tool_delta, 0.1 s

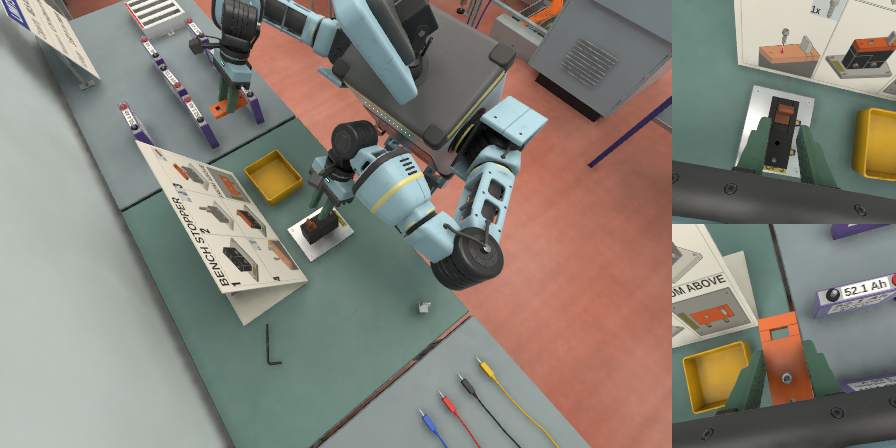R -300 617 644, -39 88 -26, -56 0 83, 39. L -52 671 350, -39 87 -29, -58 0 81, 28. Base. Camera 810, -1 91 42, 100 1 0

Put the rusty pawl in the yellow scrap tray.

R500500500500500500461 L501500508 B500500500
